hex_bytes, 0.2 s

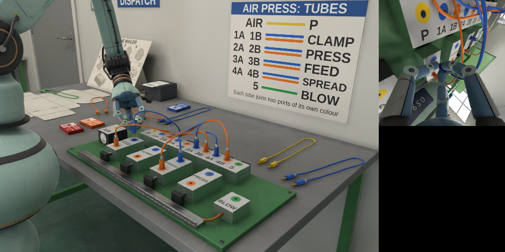R -167 332 918, 28 64 -72, 9 -76 -64, 8, tips 0 -16 147, 12 1 145, -8 4 144. Base. Camera 406, 0 34 94, 100 0 0

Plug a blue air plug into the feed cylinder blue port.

7FA7DB822800800800FFF800800800800800800800800800800800800
